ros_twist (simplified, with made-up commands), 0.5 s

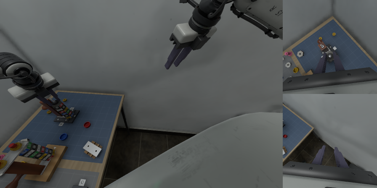R 428 -320 1135, 37 0 -93, 0 -100 0, 39. L 614 256 966, 32 19 -93, 50 -87 0, 27. Base. Head -25 48. Camera 141 -34 1359, 61 -28 -74, -42 -91 0

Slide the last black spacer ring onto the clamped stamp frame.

right_twist: {linear: {x: 0.000, y: 0.000, z: 0.000}, angular: {x: 0.00, y: 0.00, z: 0.00}}
right_gripper: {position: 0.039}
left_twist: {linear: {x: 0.000, y: 0.000, z: -0.015}, angular: {x: 0.00, y: 0.00, z: 0.00}}
left_gripper: {position: 0.056}
cmd_vel: {linear: {x: 0.000, y: 0.000}, angular: {z: 0.000}}
head: {pan: 0.00, tilt: 0.00}
